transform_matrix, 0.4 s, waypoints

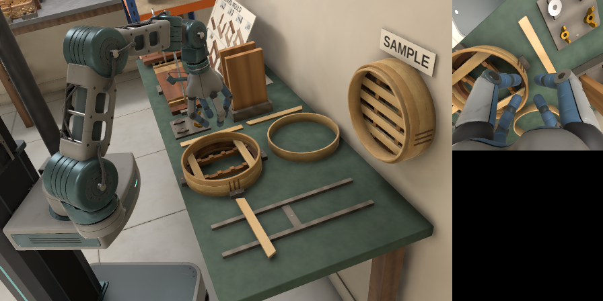R 392 271 107, 8 3 -100, 81 58 9, 41, tips 0 -30 157, 30 0 157, 0 30 157, -30 0 157. Base. Camera 624 -701 720, -17 79 -59, 98 11 -15
matrix: -0.583 0.808 0.081 0.392 0.812 0.582 0.035 0.271 -0.019 0.086 -0.996 0.107; gripper: 0.041; thumb: 0.000 -0.030 0.157; index: 0.030 0.000 0.157; middle: 0.000 0.030 0.157; ring: -0.030 0.000 0.157
base: 0.000 0.000 0.000

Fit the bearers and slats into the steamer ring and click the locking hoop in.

matrix: -0.903 0.428 0.017 0.358 0.429 0.904 0.003 0.317 -0.014 0.010 -1.000 0.081; thumb: 0.000 -0.030 0.158; middle: 0.000 0.031 0.158; ring: -0.030 0.000 0.158
